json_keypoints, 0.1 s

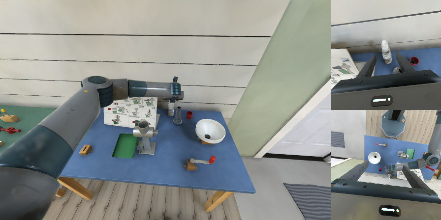R 516 -87 731, 0 0 -100, 0 100 0, 128. L 847 23 198, 70 6 -71, 8 -100 -1, 71. Base. Camera 141 7 689, 76 7 -64, 9 -100 0
{"right": {"points": [515.9, -87.1, 850.7, 515.6, -161.2, 730.7, 515.7, -13.2, 730.6]}, "left": {"points": [762.6, 15.7, 282.8, 850.7, -22.8, 197.6, 843.5, 68.4, 198.1]}, "base": [0.0, 0.0, 0.000]}

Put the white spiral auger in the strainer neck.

{"right": {"points": [516.0, -87.3, 850.6, 515.7, -161.4, 730.7, 515.9, -13.4, 730.5]}, "left": {"points": [788.6, 19.0, 254.9, 877.2, -20.8, 170.9, 870.6, 70.5, 170.5]}}
